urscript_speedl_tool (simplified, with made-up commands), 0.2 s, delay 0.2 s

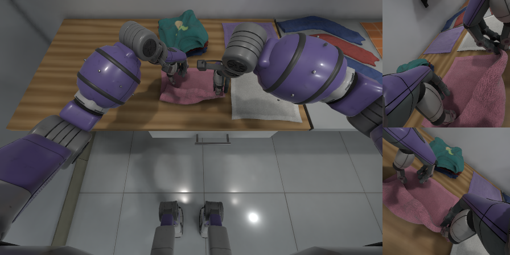R 89 429 326, 0 98 -21, 1 21 98, 0, tips 16 45 122, 21 55 125, 4 55 125, -13 50 122. L -49 452 407, -1 100 -2, -62 -2 -78, 32, tips 15 -23 124, 21 -70 125, 4 -70 125, -13 -71 121. Base. Head 0 66. Camera 1263, 0 91 41, 100 0 0

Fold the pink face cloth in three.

right: speedl(in_tool([0.000, 0.000, 0.000, 0.00, 0.00, 0.00]), a=5)
right: rq_move(255)
right: set_thumb([0.000, 0.000, 0.000])
right: set_index([0.000, 0.000, 0.000])
right: set_middle([0.000, 0.000, 0.000])
right: set_ring([0.000, 0.000, 0.000])
left: speedl(in_tool([-0.049, 0.037, -0.031, -0.26, 0.09, -0.59]), a=5)
left: rq_move(170)
left: set_thumb([0.000, 0.000, 0.000])
left: set_index([0.000, 0.000, 0.000])
left: set_middle([0.000, 0.000, 0.000])
left: set_ring([0.000, 0.000, 0.000])
set_base([0.000, 0.000, 0.00])
set_head([0.00, 0.00])
